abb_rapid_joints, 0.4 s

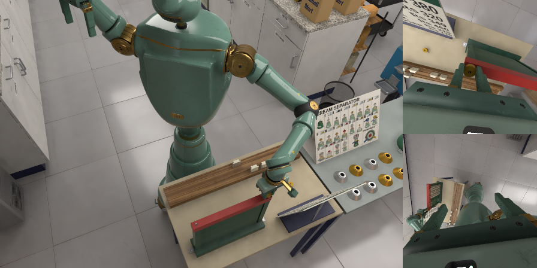R joints 170 34 -117 83 -100 153 -172, 284 -221 860, 15 -1 -99, -42 -91 -6, 110. L joints 16 65 -19 103 102 -113 100, 371 450 298, 1 1 -100, 69 -72 0, 26. Torso joints 552. Base. Camera 944 350 1364, -58 -17 -79, -28 96 0
T_ROB_R: MoveAbsJ [170.0,33.6,-117.0,82.7,-100.3,152.8,-172.3], vmax, fine, tool0;
T_ROB_R: g_MoveTo 110.0;
T_ROB_L: MoveAbsJ [15.6,64.7,-18.7,102.6,102.4,-113.3,100.3], vmax, fine, tool0;
T_ROB_L: g_MoveTo 26.3;
Set_torso [552.3];
Set_base [0.0,0.0,0.0];

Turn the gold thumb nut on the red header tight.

T_ROB_R: MoveAbsJ [170.2,33.4,-117.2,82.4,-100.3,153.0,-172.6], vmax, fine, tool0;
T_ROB_L: MoveAbsJ [14.5,62.0,-15.0,102.6,102.8,-118.1,51.9], vmax, fine, tool0;
T_ROB_L: g_MoveTo 15.3;
Set_torso [551.3];
